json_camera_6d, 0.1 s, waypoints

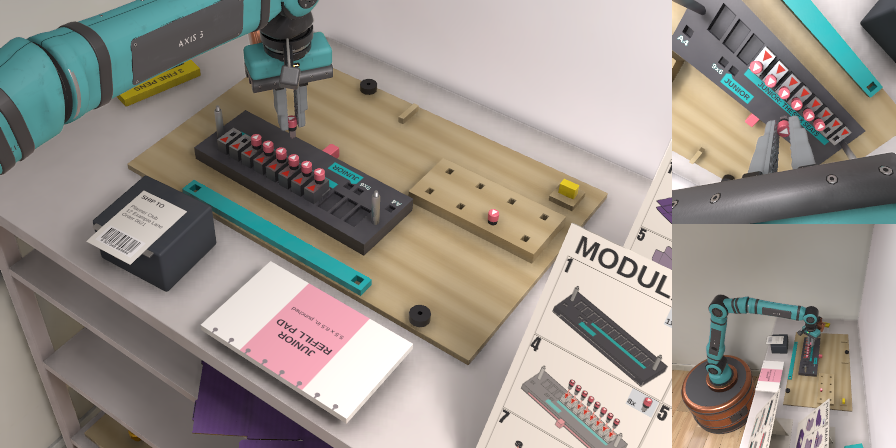R -63 -149 1382, 1 71 71, -95 22 -21, 14. Camera 1820, -1 -70 -71
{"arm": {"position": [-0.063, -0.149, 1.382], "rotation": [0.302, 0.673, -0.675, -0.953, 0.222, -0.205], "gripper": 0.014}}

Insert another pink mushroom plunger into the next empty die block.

{"arm": {"position": [-0.120, -0.167, 1.403], "rotation": [0.689, 0.510, -0.515, -0.724, 0.490, -0.485], "gripper": 0.009}}
